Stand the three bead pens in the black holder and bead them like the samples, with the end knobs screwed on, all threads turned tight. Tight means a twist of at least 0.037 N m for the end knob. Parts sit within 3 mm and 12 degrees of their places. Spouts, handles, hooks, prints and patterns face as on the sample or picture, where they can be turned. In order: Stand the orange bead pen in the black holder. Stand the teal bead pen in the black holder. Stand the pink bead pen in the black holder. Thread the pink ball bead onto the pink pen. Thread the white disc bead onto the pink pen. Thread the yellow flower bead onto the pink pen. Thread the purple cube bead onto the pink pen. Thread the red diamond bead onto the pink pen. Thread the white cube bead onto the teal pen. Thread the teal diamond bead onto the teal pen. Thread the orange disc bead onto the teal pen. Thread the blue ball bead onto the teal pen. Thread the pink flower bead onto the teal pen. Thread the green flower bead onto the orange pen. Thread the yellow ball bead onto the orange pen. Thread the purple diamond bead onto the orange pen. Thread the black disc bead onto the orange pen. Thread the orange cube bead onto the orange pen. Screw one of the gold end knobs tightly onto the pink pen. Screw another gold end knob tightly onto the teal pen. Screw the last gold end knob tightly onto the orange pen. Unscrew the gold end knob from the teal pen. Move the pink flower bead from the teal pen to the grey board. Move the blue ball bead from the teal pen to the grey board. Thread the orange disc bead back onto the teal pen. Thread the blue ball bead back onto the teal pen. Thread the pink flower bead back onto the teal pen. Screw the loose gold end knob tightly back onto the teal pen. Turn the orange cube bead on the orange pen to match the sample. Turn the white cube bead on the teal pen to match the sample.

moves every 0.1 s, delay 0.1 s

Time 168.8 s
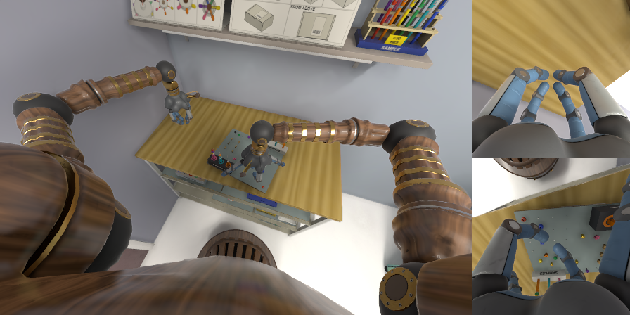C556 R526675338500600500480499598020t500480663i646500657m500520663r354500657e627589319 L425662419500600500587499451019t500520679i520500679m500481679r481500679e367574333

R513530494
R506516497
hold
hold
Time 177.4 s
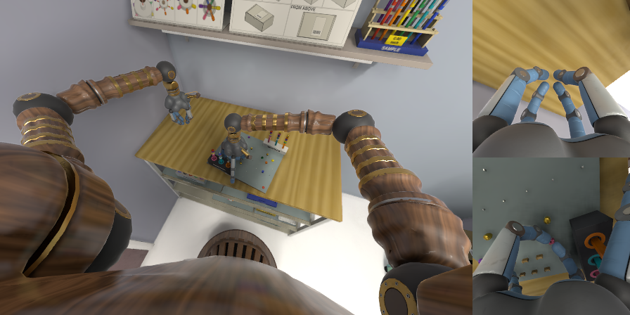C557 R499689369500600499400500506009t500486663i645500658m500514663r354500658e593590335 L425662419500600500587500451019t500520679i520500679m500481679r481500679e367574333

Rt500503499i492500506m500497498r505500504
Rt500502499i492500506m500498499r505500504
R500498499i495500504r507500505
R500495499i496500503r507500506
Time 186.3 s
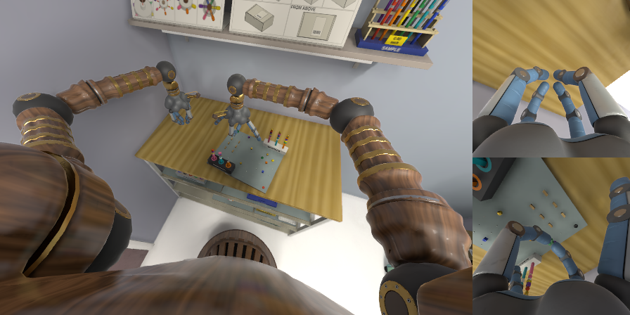C557 R501659393500600501541499591009t500486662i632500669m500515662r368500669e591578338 L425662418500600500587499451019t500520679i520500679m500481679r481500679e367574333

R488477447499491500500e508492499
R487486443498491500500e505497499
R487494442498491500500e499502500
R487498446499491500500e497505500
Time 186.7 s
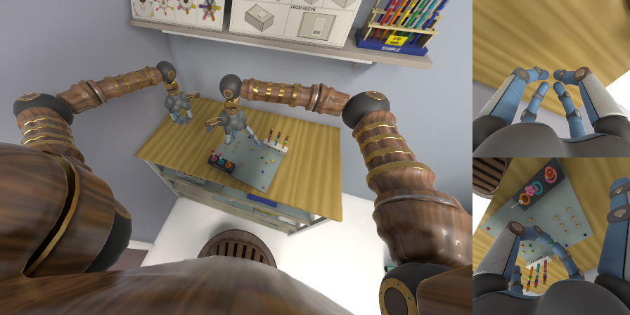C557 R495650369500600501529499596009t500486662i632500669m500515662r368500669e595576338 L425662419500600500587499451019t500520679i520500679m500481679r481500679e367574333

R490500456499493500500e497505500
R493500469498495500500e495504501
R496500484
hold
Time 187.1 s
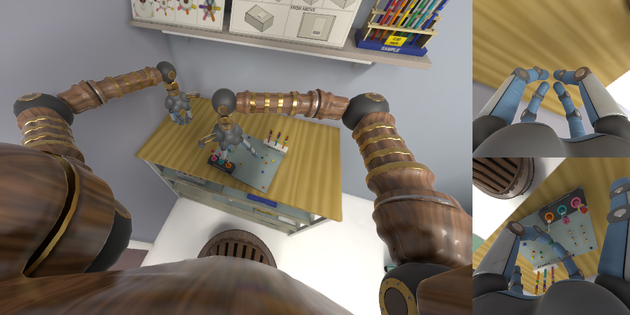C556 R491650353500600501519499598009t500486662i632500669m500515662r368500669e594577338 L425662419500600500587499451019t500520679i520500679m500481679r481500679e367574333

R501499498
hold
R500500499500498500500
R498506499500491500500
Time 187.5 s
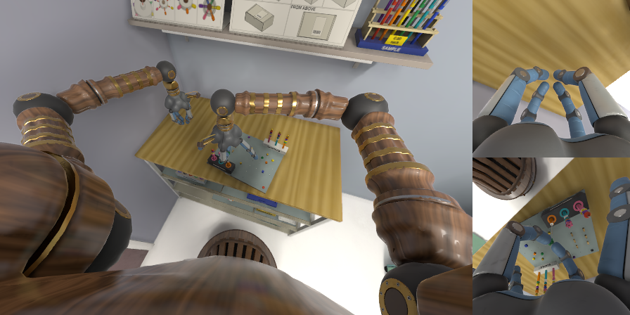C557 R491650352500600500519500598009t500486662i632500669m500515662r368500669e594577338 L425662419500600500587500451019t500520679i520500679m500481679r481500679e367574333

R497511500500485500500
R499511500500489500500
R501508499
R501506498
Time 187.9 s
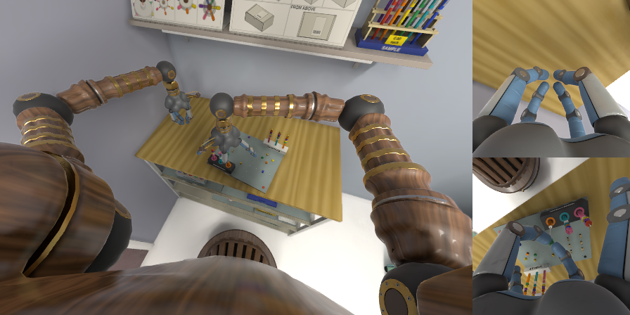C557 R490654353501600500504500600009t500486662i632500669m500515662r368500669e593579338 L425662419500600500587499451019t500520679i520500679m500481679r481500679e367574333

R501507498
R500514499e499507499
R500522499e497509499
R501525499
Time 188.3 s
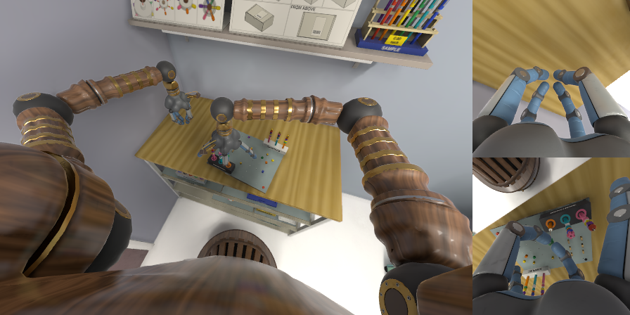C556 R490660353500600500504500600009t500486662i632500669m500515662r368500669e592582337 L425662419500600500587500451019t500520679i520500679m500481679r481500679e367574333

R501523499m500499500
R501514498t500501500
R501505499t500499500m500501500
Rt500498500
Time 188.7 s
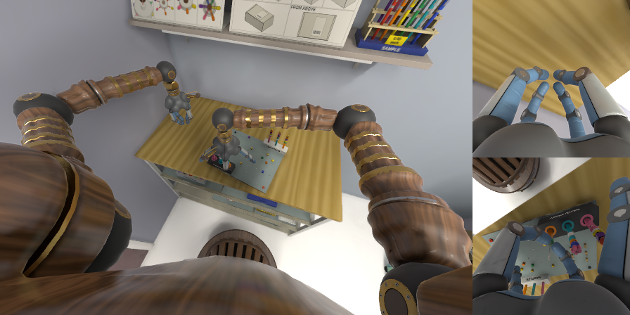C557 R490669353500600500504500600009t500487662i632500669m500515662r368500669e592586336 L425662419500600500587500451019t500520679i520500679m500481679r481500679e367574333

Rt500497500m500503500
Rt500495500i506500496m500505500r494500496
Rt500495501i510500493r490500493
Ri511500491m500503501r489500492
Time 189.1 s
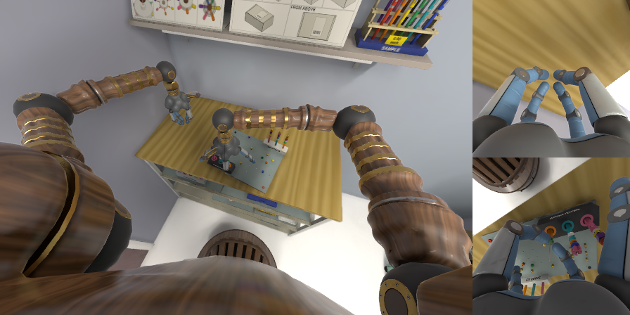C557 R490669353500600500504500600016t500482662i634500667m500518662r365500667e592586336 L425662419500600500587500451019t500520679i520500679m500481679r481500679e367574333

R501497498i508500493
R501484498i505500495r495500495
R502469499i504500497e503483503
R508457501500499500500e507475503
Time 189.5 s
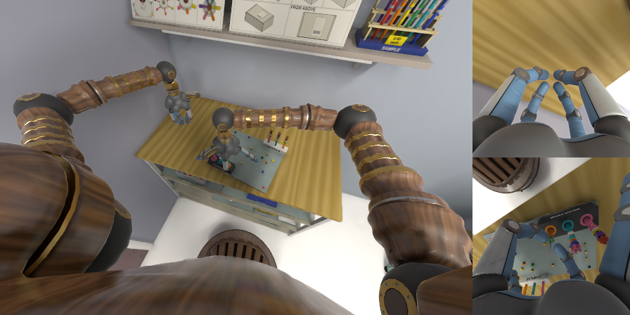C557 R490664353500600500504500600020t500480663i644500659m500520663r357500660e593582337 L425662419500600500587499451019t500520679i520500679m500481679r481500679e367574333

R517454502r498500499e517477499
R534468505500498500500e528484493
R548487508500498500500e541492486
R558498510500498500500e548498480
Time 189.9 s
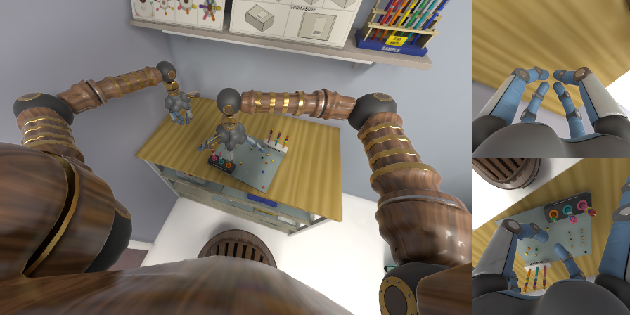C556 R501648355500600501501499600020t500480663i646500658m500520663r354500657e607575334 L425663419501600500587499451019t500520679i520500679m500481679r481500679e368574333

R563504511500498500500e548500476
R561515511e545505474
R557526510499499499500e538512474
R552535510500498499500e531517475
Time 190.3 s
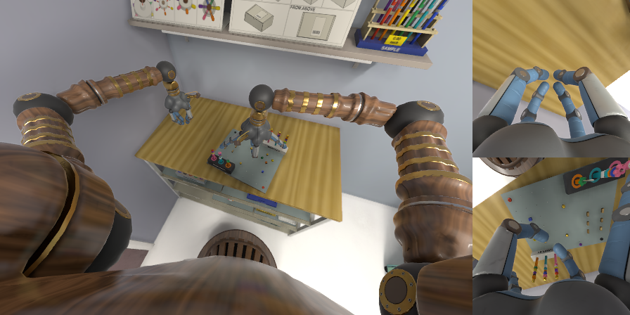C556 R527653361499600501499499600020t500480663i646500658m500520663r354500658e627577322 L425662419500600500587500451019t500520679i520500679m500481679r481500679e367574333

R547542509e526519476
R542547507500499500500e520520479
R536547506e514521482
R524540503e506518489
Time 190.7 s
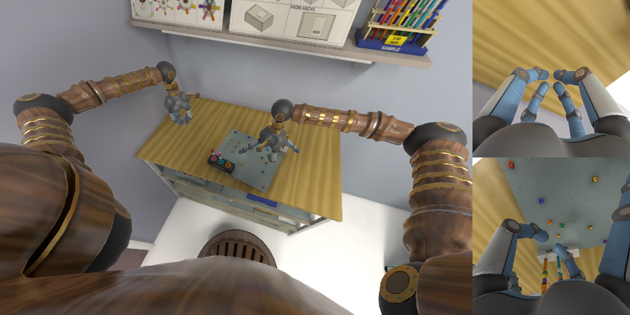C556 R547673365499600500496500600021t500480663i646500658m500520663r354500658e637586312 L425662419500600500587500451019t500520679i520500679m500481679r481500679e367574333

R512530501e499517495
R505515500501500499500e498511498
R501504499e498503501
hold
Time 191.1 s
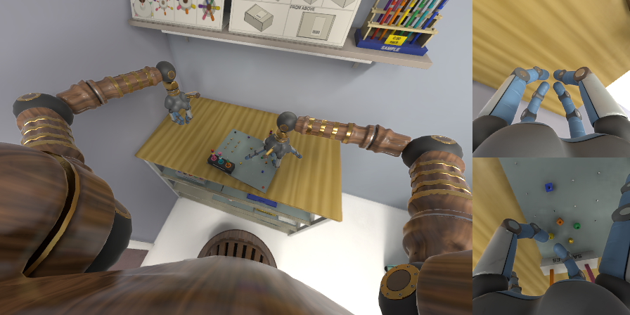C557 R552684366500600500496500600021t500480663i646500658m500520663r354500658e637590310 L425662419500600500587500451019t500520679i520500679m500481679r481500679e367575333

hold
R501505498
R501511498
R500511499
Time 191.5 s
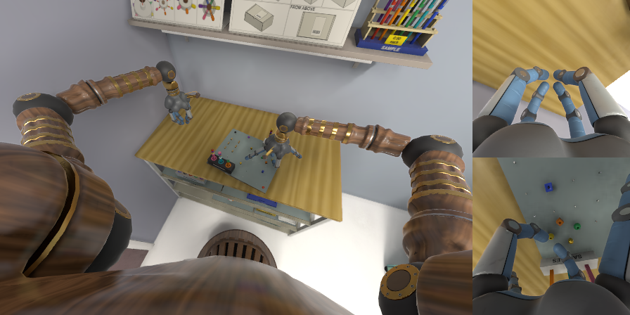C556 R552686366500600500496500600021t500480663i646500658m500520663r354500658e637591310 L425662419500600500587500451019t500520679i520500679m500481679r481500679e367574333

R500508500t500503500m500497500
R500504499t500505500m500495500
R501501498t500505500m500495500
R501500499t500505500m500495500
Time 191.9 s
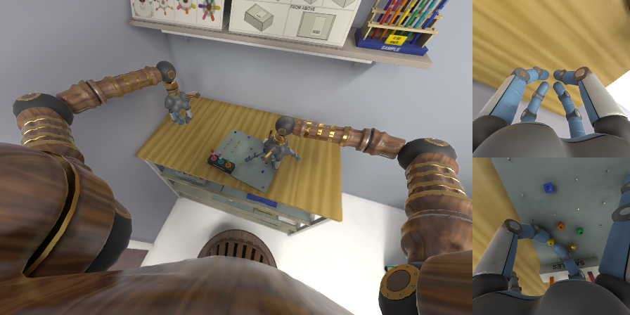C557 R552689366500600500496500600014t500483663i646500658m500517663r354500658e637593310 L425662419500600500587500451019t500520679i520500679m500481679r481500679e367574333

Rt500502499i499500501m500497498r502500501
Ri496500503m500497497r504500504
Rt500502498i495500505m500496497r507500506
Ri495500504r508500506
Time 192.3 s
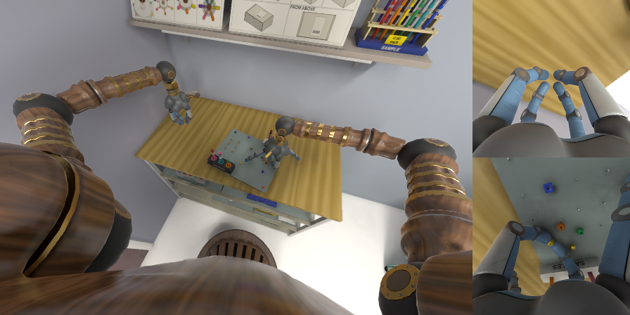C556 R552689366500600500496500600010t500485663i643500660m500515662r356500660e637593310 L425662419500600500587500451019t500520679i520500679m500481679r481500679e367574333

R500498498i493500505m500497499
R500496498i493500505r505500504
R501493499i493500505r505500503
R501489499
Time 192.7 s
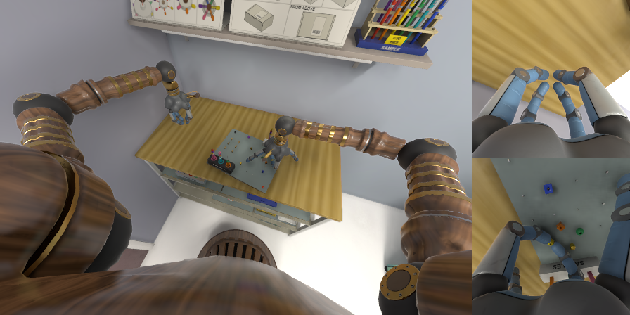C556 R552688366500600500496500600009t500485663i636500666m500514663r364500666e637592310 L425662419500600500587500451019t500520679i520500679m500481679r481500679e367574333

R501480499500499500500e501489503
R500468498500498500500e502480505
R492454497500496500500e500475508
R482445495500495500500e494473513
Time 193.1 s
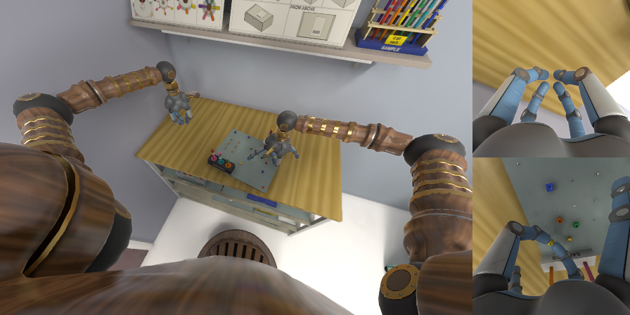C557 R551677366500600501494499600009t500485663i633500668m500514663r369500668e638584311 L425662419500600500587500451019t500520679i520500679m500481679r481500679e367574333

R471446493499493500500e486474519
R460452491499492500500e477479524
R450464489500491500500i499500501e468484528
R443476487500491500500e461490530
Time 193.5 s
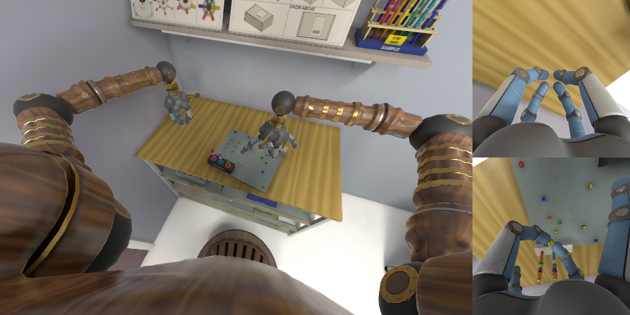C556 R536654363500600501483499599009t500486663i633500668m500514663r368500668e629574321 L425662419500600500587500451019t500520679i520500679m500481679r481500679e367574333

R440488486499491500500e453496531
R438496486499490500500e449502529
R439499486500491501500e449504525
R442500486500492501500e450504521
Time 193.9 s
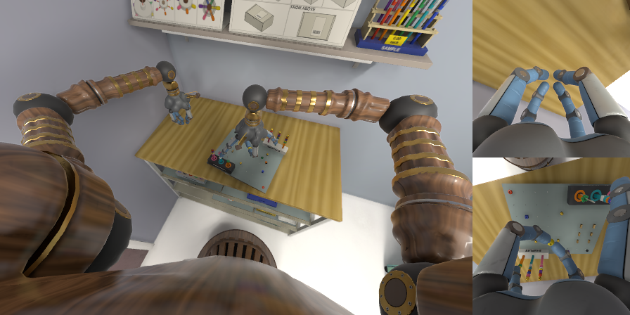C557 R509650357501600500469500595009t500486663i632500669m500514663r368500668e607573333 L425663419500600500587499451019t500520679i520500679m500481679r481500679e367574333

R454500488500493501500e459504515
R469499491501495501500e472503509
R485499495e486503504
Re496501501
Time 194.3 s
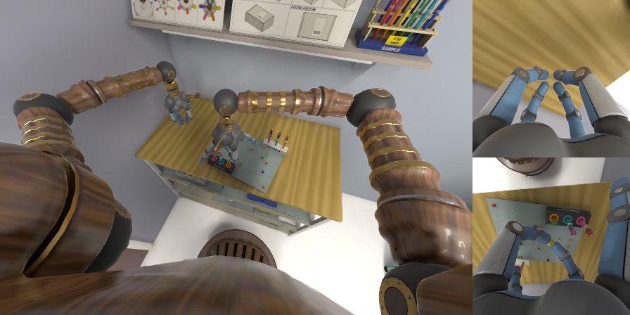C557 R491650352500600500460500592009t500486663i632500669m500514663r368500668e594573338 L425663419500600500587499451019t500520679i520500679m500481679r481500679e368574333

hold
hold
R501507500
R501514500499500500500
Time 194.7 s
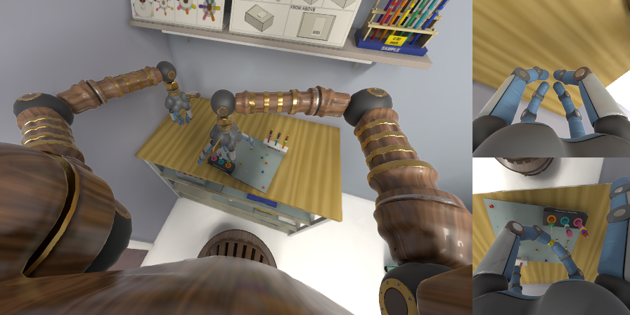C557 R491651353500600501461499592009t500486663i632500669m500514663r368500668e594574338 L425662419500600500587500451019t500520679i520500679m500481679r481500679e367574333

R501513500
R501508500
R501506498
R501507498
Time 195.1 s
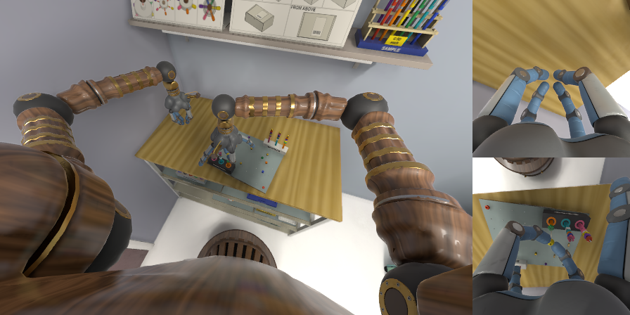C557 R491656353500600499461501592009t500486663i632500669m500514663r368500668e594577338 L425663419500600500587499451019t500520679i520500679m500481679r481500679e367574333

R501513498
R501520499
R501521499e497510499
R501519499m500498499e498509499
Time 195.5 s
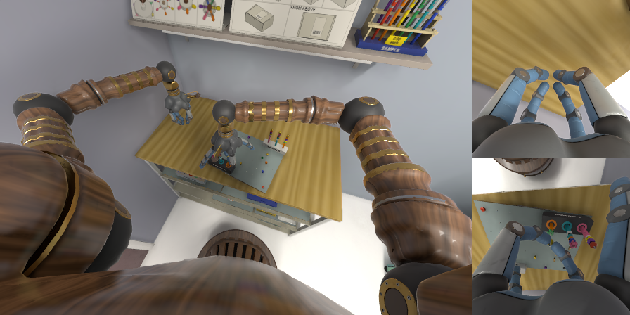C557 R491663353500600499461501592008t500486662i632500669m500514663r368500668e593581337 L425663419500600500587500451019t500520679i520500679m500481679r481500679e367574333

R500511499t500501500m500499500e497505500
R501504499t500499500m500501500e498503500
R501501499t500498500m500502500
Rt500497500m500503500
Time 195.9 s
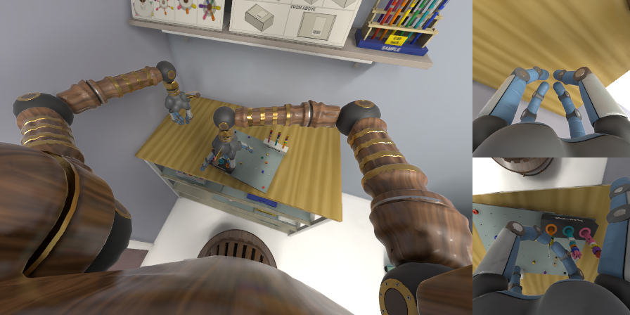C556 R491667353500600500461500592009t500486662i632500669m500514662r368500668e593583337 L425662419500600500587500451019t500520679i520500679m500481679r481500679e367574333

Rt500497500m500503500
Rt500496500m500504500
Ri505500497r495500497
R501496498i509500493r491500494
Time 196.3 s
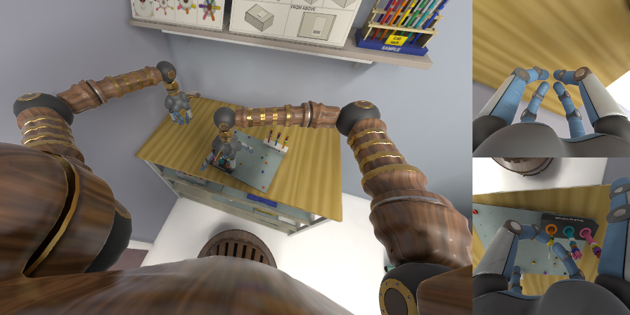C557 R491668353500600500461500592016t500482662i632500669m500518662r368500668e593583337 L425662419500600500587500451019t500520679i520500679m500481679r481500679e367574333

R501485498t500499501i510500492r490500493
R501473499i505500496r491500493
R501462500500499500500i505500496r494500495e502479503
R502457502500498500500i505500496m500501500r496500496e502476503
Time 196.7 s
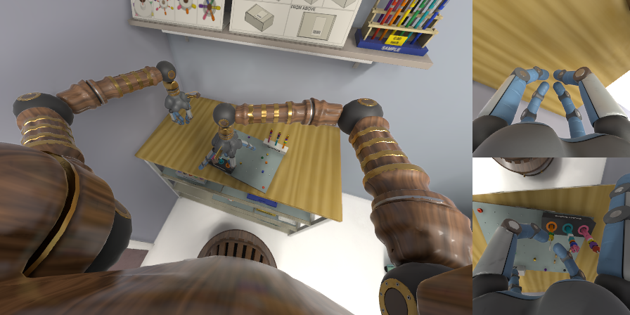C557 R491659353500600500460500592019t500480663i639500664m500519662r358500661e594577338 L425662419500600500587500451019t500520679i520500679m500481679r481500679e367574333

R507468511500497500500i505500496e505482501
R513484521500497500500i504500496r498500499
R521494535500496500500
R527499547500495500500i504500497e510497497
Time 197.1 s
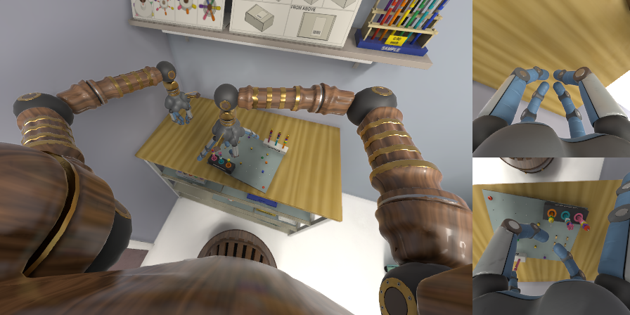C556 R495648361500600500456500590020t500480663i643500661m500520662r354500657e598572337 L425662419500600500587500451019t500520679i520500679m500481679r481500679e367574333

R529505551501495500500i503500497e506500498
R528510549501496500500i504500496e502505499
R527520546501497500500e500510499
R525529544501497500500e494513501
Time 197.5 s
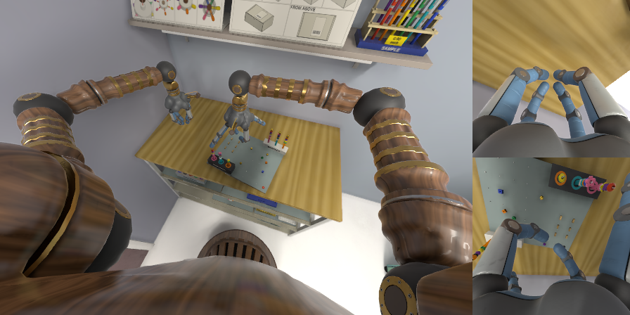C557 R507651383500600499450500586020t500480663i645500658m500520662r354500657e600573336 L425662418500600500587500451019t500520679i520500679m500481679r481500679e367574333

R523537540501497500500e491517501
R521541537502497500500
R518544531
R515545525502498500500
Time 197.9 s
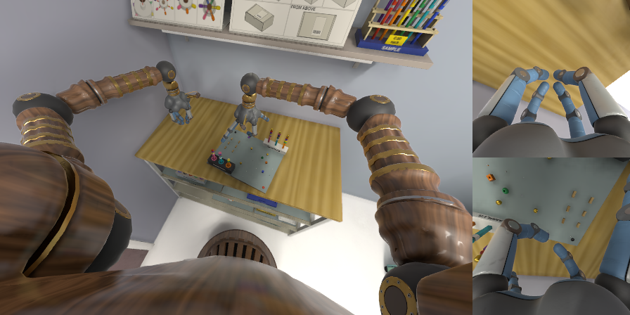C557 R517668401500600499446501584020t500480663i646500657m500520663r354500658e596582336 L425662418500600500587500451019t500520679i520500679m500481679r481500679e367574332

R510538516e486519500
R505528507
R502514501
R501504499
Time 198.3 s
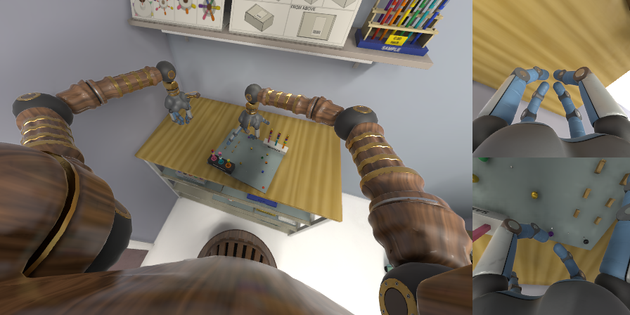C557 R520683408499600500444500583020t500480663i646500657m500520663r354500658e593588335 L425662418500600500587500451019t500520679i520500679m500481679r481500679e367574332

hold
hold
R500507499500500499500
R500513499
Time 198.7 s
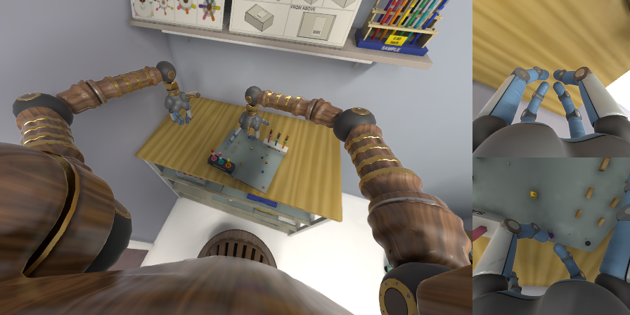C557 R521684408500600500445499583020t500480663i646500657m500520663r354500658e592589336 L425662418500600500587500451019t500520679i520500679m500481679r481500679e367574333

R500513498
R501508498t500503500m500498500
R500505498t500505500m500495500
Rt500505500
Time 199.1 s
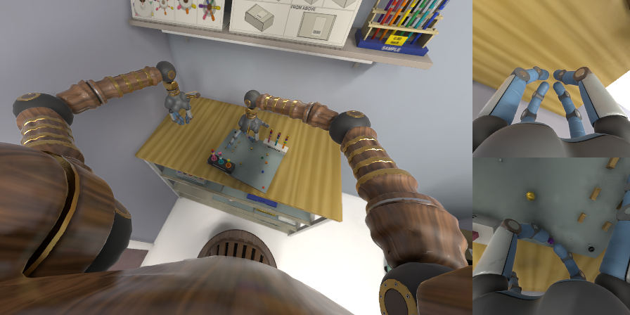C557 R521689408500600500445500583018t500481663i646500657m500519663r354500658e591591335 L425662418500600500587499451019t500520679i520500679m500481679r481500679e367574332

Rt500505500m500495500
Rt500501500m500499500
Rt500502498i496500504m500497498r503500503
R501500499t500501498i494500505r505500505
